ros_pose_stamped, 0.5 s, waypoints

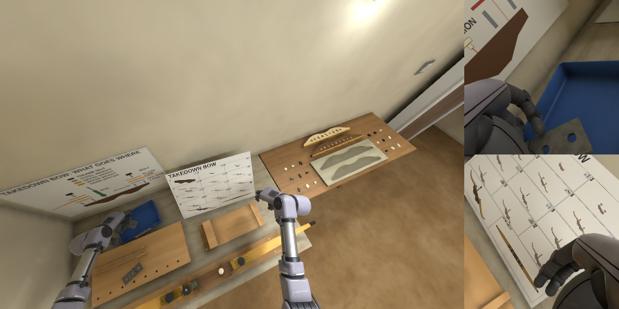R 462 -158 146, 0 0 -100, 69 72 0, 48, tips 15 15 124, 23 78 125, 5 78 125, -11 40 66, -27 38 59. L 387 538 49, 0 0 -100, -100 5 0, 18, tips 15 -23 108, 23 -68 109, 5 -45 65, -12 -41 58, -28 -39 52. Base. Head 0 58. Camera 229 0 968, 53 0 -85, 0 -100 0
right_pose: {position: {x: 0.4618, y: -0.1576, z: 0.1464}, orientation: {x: -0.374, y: -0.927, z: 0.000, w: 0.000}}
right_gripper: {position: 0.0477}
right_thumb: {thumb_x: 0.0148, thumb_y: 0.0153, thumb_z: 0.1238}
right_index: {index_x: 0.0233, index_y: 0.0780, index_z: 0.1252}
right_middle: {middle_x: 0.0050, middle_y: 0.0780, middle_z: 0.1247}
right_ring: {ring_x: -0.0113, ring_y: 0.0400, ring_z: 0.0661}
right_little: {little_x: -0.0271, little_y: 0.0379, little_z: 0.0590}
left_pose: {position: {x: 0.3870, y: 0.5380, z: 0.0490}, orientation: {x: 0.688, y: -0.726, z: -0.001, w: 0.002}}
left_gripper: {position: 0.0180}
left_thumb: {thumb_x: 0.0154, thumb_y: -0.0234, thumb_z: 0.1082}
left_index: {index_x: 0.0228, index_y: -0.0683, index_z: 0.1093}
left_middle: {middle_x: 0.0050, middle_y: -0.0446, middle_z: 0.0648}
left_ring: {ring_x: -0.0116, ring_y: -0.0413, ring_z: 0.0577}
left_little: {little_x: -0.0276, little_y: -0.0395, little_z: 0.0519}
base: {forward: 0.0000, left: 0.0000, turn_left: 0.000}
head: {pan: 0.000, tilt: 1.011}

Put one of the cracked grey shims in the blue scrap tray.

right_pose: {position: {x: 0.4618, y: -0.1572, z: 0.1464}, orientation: {x: -0.374, y: -0.927, z: -0.001, w: 0.000}}
right_thumb: {thumb_x: 0.0149, thumb_y: 0.0150, thumb_z: 0.1238}
right_index: {index_x: 0.0231, index_y: 0.0782, index_z: 0.1252}
right_ring: {ring_x: -0.0113, ring_y: 0.0400, ring_z: 0.0662}
right_little: {little_x: -0.0272, little_y: 0.0376, little_z: 0.0586}
left_pose: {position: {x: 0.3870, y: 0.5389, z: 0.0031}, orientation: {x: 0.688, y: -0.726, z: -0.003, w: 0.000}}
left_gripper: {position: 0.0030}
left_thumb: {thumb_x: 0.0156, thumb_y: -0.0267, thumb_z: 0.1068}
left_index: {index_x: 0.0229, index_y: -0.0653, index_z: 0.1080}
left_middle: {middle_x: 0.0050, middle_y: -0.0446, middle_z: 0.0647}
left_ring: {ring_x: -0.0116, ring_y: -0.0423, ring_z: 0.0577}
left_little: {little_x: -0.0272, little_y: -0.0389, little_z: 0.0525}
base: {forward: -0.0002, left: 0.0000, turn_left: 0.000}
